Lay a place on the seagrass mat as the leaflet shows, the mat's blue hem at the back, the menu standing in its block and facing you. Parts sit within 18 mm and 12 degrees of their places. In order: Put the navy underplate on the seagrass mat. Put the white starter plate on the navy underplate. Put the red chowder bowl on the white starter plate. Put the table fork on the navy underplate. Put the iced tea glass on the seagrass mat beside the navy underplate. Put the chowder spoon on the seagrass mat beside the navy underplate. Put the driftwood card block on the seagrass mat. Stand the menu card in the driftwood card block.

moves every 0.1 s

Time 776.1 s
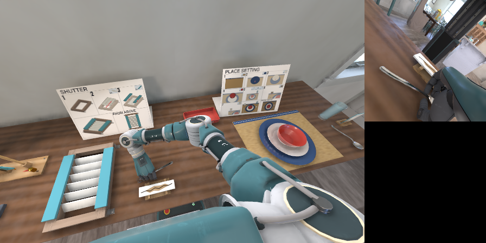C555 R459671287512597480550477417004t517532607i518558608m506543574r490540566l479539559e513604312

Rt500504500i500495500
Rt500504500i500495500
Rt500504499i500496499
Rt500500499i500498499
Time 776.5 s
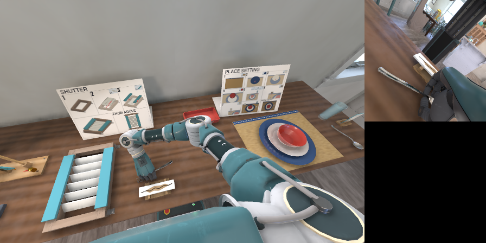C555 R459671287512597480550477417000t517536607i519554609m506543574r490540566l479539559e513604312

Rt501502498i501497497m500500498r500500499l500500499
Rt501503498i501496497m500500497r500500497l501500497
Rm500500497
Rt501504498i501496498m500500497r500500497l501501497
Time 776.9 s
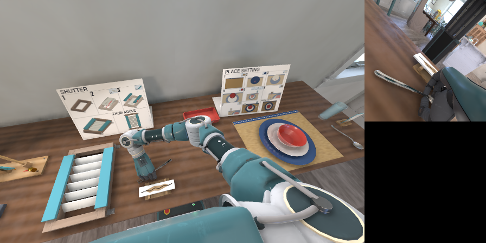C555 R459672287512597480550476417000t517535606i519553607m506543571r490540563l479539557e513604312

Rm500500497r500500497l501500497
Rm500500497l500500498
Rm500500497r500500497l500500498
hold
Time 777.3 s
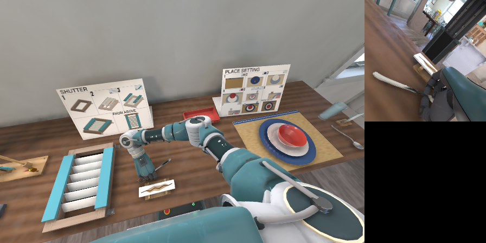C555 R459672287512597480550476417000t518536605i520552607m506543567r491540560l479539554e513604312

Rm500500497r500501497l500501498
R500494499
R500482499m500500497r499501498l500501498
R507474501500504500500
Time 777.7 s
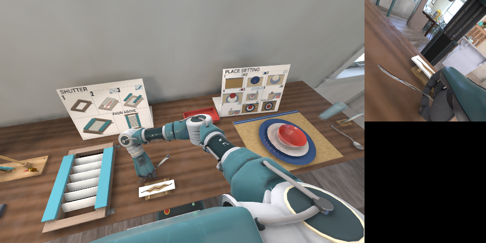C555 R460667287512597480550477417000t518538604i520550606m506543564r490541557l479540552e514603313

R518473503500510500500t500503499i500497499m500501498r499501499l500501499
R534480506500518500500
R548487509499526500500m500502499r500502499
R557492512499530500500t500503499i500497499
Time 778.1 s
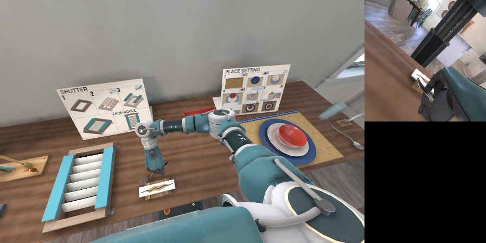C555 R474660290506597477525476406000t518538605i520550606m506545563r490542556l478541551e534601318

R559494513499532500500
R557494516500531500500t500504499
R555495519500530500500
R553495524500529500500
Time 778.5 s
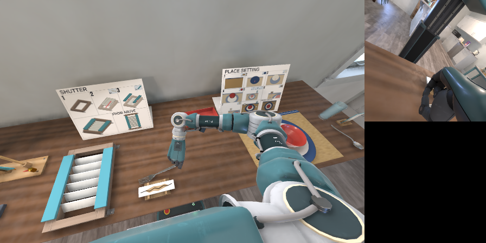C555 R496658297496597477483476404000t517539605i520549607m506545562r490543556l478541551e569597312

R551495525499528500500
R533496517500518500500
R513499507500507500500
R498500500
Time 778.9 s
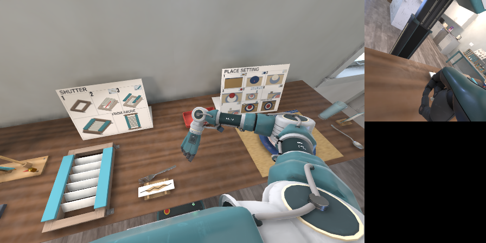C555 R507657304490597478463476410000t517539605i520550607m506545562r490543556l478541551e585591305

Rl500501500
Rt500501500i500499500m500499502r500500501l500500501
Rm500499503r500499502l501499502
R497499497500499500500i500500499m500500502
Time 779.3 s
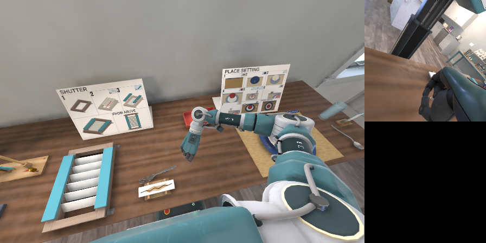C555 R507657304491597477464476410000t517538606i519550607m506544564r490542558l478541552e585591305

R488499493500494500500t501498500i500504500m500500502r500498503l501498502
R477499488500489500500t501494501i499510500m500499507r500499506l501499505
R466499482500483500500t500492501i498512501m500499505r500500505l500499505
R458498478500479500500r500500504
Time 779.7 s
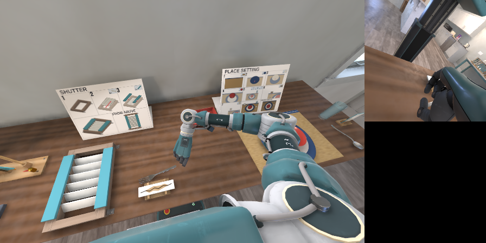C555 R497656298495597476480475405005t518532607i518561608m506544570r490541563l479539557e577594309

R453498476501476500500m500500502r500500502l500500502
R451498477501475499500r500500502l500500502
R450498478500475499500m500500502r500500502
R450499481500475500500m500500502
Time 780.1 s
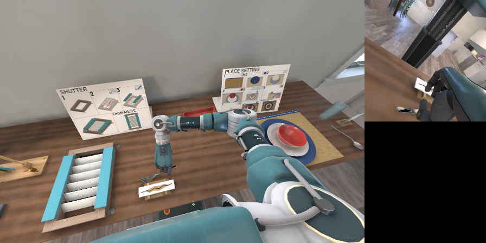C555 R478655290504597475513475404008t517530607i518563608m506543572r490541566l478539559e551599317

R452504483500476500500m500500502r500499501
R457510486501479500500m500500502
R470517490501485500500
R484521494500491500500
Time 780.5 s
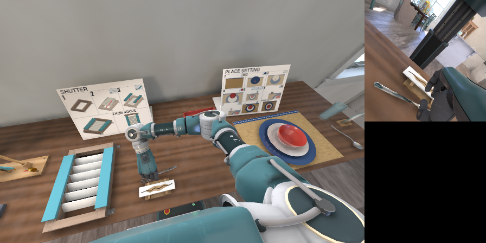C555 R464660285510597478538476411008t517530607i518563608m506543574r490540566l478539560e526601317

R495519498
R499513499
hold
hold
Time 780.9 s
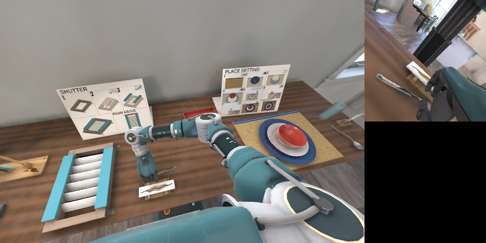C555 R463665285510597477540475412008t517530607i518563608m506543574r490540566l478539560e522603315

hold
R499500499
R499502499
R500504499501500501500
R500505498
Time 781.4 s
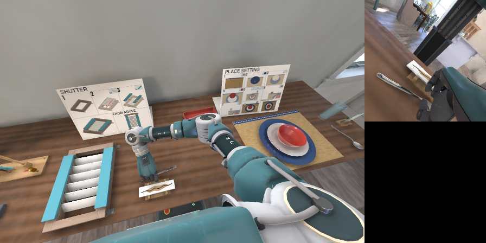C555 R463666285510597478539476411008t517530607i518563608m506543574r490540566l478539560e522604315

R500505498501501500500
R499505498
R499505499
R500505499
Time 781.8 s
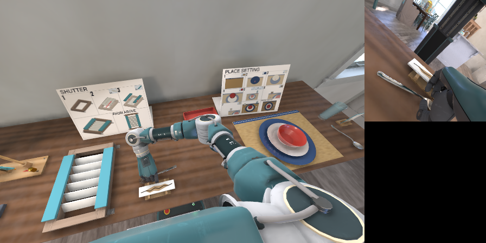C555 R463668285509597479539477411008t517530607i518563608m506543574r490540566l478539560e522604314

R500505499
R500505499
R499505499
R500504499
